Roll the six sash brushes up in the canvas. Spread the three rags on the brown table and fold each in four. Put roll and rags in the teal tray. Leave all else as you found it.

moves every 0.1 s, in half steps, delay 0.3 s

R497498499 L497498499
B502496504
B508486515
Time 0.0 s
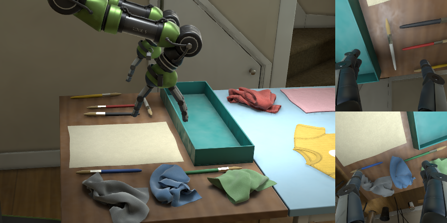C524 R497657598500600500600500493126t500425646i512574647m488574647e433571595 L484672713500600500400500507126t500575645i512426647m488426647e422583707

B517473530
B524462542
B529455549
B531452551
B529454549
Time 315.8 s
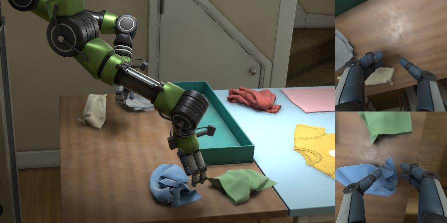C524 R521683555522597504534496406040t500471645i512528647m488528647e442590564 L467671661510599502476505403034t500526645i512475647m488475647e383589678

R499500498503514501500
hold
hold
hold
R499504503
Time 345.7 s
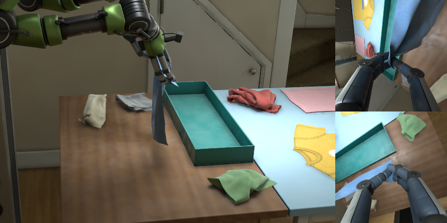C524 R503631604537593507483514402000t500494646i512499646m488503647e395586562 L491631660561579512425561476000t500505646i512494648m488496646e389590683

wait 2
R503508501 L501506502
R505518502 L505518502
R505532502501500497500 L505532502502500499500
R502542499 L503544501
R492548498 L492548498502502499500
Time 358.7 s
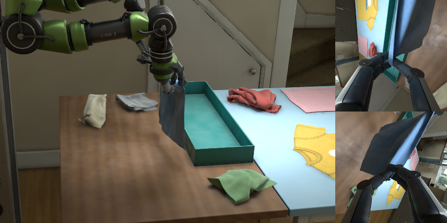C524 R508636604531569566531427561000t500494645i512499646m488503648e410590568 L496631662563577513427564477000t500505646i512494648m488495646e392590682

R467500494501536518500 L464498493496494500500
R465500495503538517500 L464500493496494500500
R465500495503538517500 L464500493496494500500
R465500495503538517500 L464500493496496500500
R467500494504538519500 L463500491496496500500
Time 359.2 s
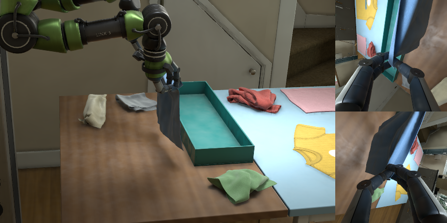C524 R504636603536571560547430554000t500494645i512499646m488503647e407589567 L492631660563577512427563473000t500505646i512494648m488496646e388590683

R467502494504538519500 L464498493495494503500
R467502494504538519500 L464500493495494503500
R465500495503538517500 L466498492
R467500494503538517500 L466500492496496500500
R467502494503538517500 L466500492494496501500
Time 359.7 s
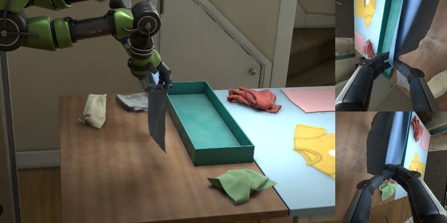C524 R496636602543575549571438533000t500494645i512499646m488503647e399588565 L483631658561578512428561468000t500505646i512494648m488496646e381588687

R467502494503538517500 L467500494494494501500
R468502495503538517500 L467500494495494503500
R467502494504538516500 L466500492
R468500495504538516500 L466500492497496502500
R468500495504538516500 L467500494495496503500
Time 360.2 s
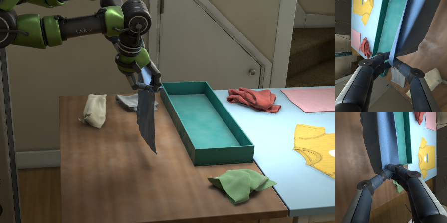C524 R489637600546580538585447509000t500494645i512499646m488503648e393586563 L476631657560579512429559463000t500505646i512494648m488496646e376586691

R468502495504536516500 L467500494495494503500
R467502494504536516500 L467500494495494503500
R467502494504538516500 L467500491495496503500
R468500493504538516500 L466500492495496503500
R467502494504538516500 L467502494495496503500
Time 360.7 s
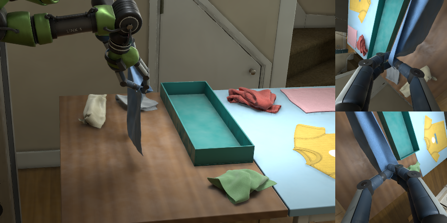C524 R482637599545585527589459481000t500494645i512499646m488503648e388583561 L469632655558581511429557458000t500505646i512494648m488496646e372584695

R467502494504538516500 L467502494495496503500
R467502494503538514500 L468500493495496503500
R468502493505536513500 L467500491495496503500
R468502493505536513500 L467500494496496505500
R468502493505538513500 L468502493496496505500
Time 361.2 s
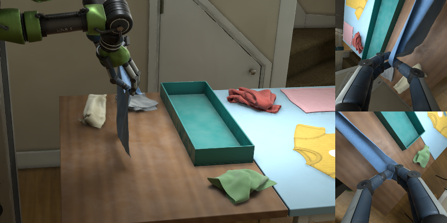C524 R474638597541590516584470454000t500494645i512499646m488503648e382580559 L461632653556582510429553454000t500505646i512494648m488496646e368581700

R467502494506538515500 L467502494496496505500
R467502494506538515500 L467502491495496503500
R467502494505538513500 L468500493495496503500
R467502494503538514500 L468500493493496504500
R467502494505538513500 L468500493494496506500
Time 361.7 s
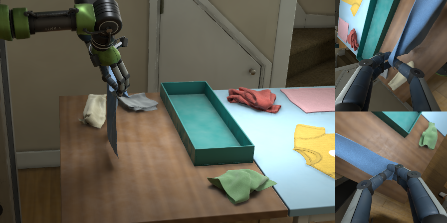C524 R467638596534593509569481430000t500494645i512499646m488503648e376576558 L454632652553584509429550450000t500505646i512494648m488496646e367579706

R467502491505538513500 L467502491494496506500
R467502491505538513500 L467502494496498505500
R468502493505538513500 L468502493496496505500
R466502492505538513500 L468502493494496506500
R466502492505538513500 L468502493494496506500
